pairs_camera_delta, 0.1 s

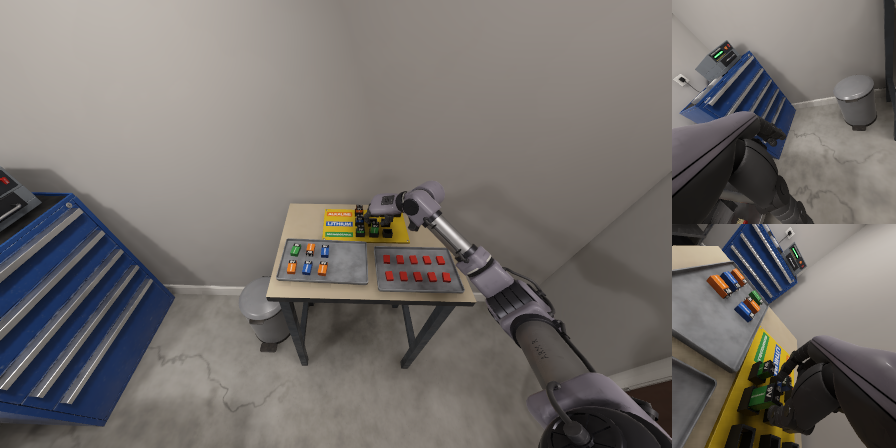R 140 -10 825, -3 42 91, -96 -26 9, 19, tips 15 23 124, 23 71 126, 5 43 74, -11 40 65, -27 38 59. L -394 534 403, 0 71 70, 66 53 -53, 96, tips 15 12 123, 26 -105 124, 5 -106 125, -16 -106 122, -40 -102 103. Base. Head -41 45. Camera 655, 0 -71 -70

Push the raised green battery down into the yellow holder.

R: position x=+5 y=-8 z=-7 rotation rx=-0.8 ry=-1.9 rz=-1.1 grip=-1 thumb thumb_x=+0 thumb_y=+0 thumb_z=+0 index index_x=+0 index_y=+0 index_z=+0 middle middle_x=+0 middle_y=+0 middle_z=+0 ring ring_x=+0 ring_y=+0 ring_z=+0 little little_x=+0 little_y=+0 little_z=+1 | L: position x=+0 y=+0 z=+0 | base forward=+0 left=+0 turn_left=+0.0
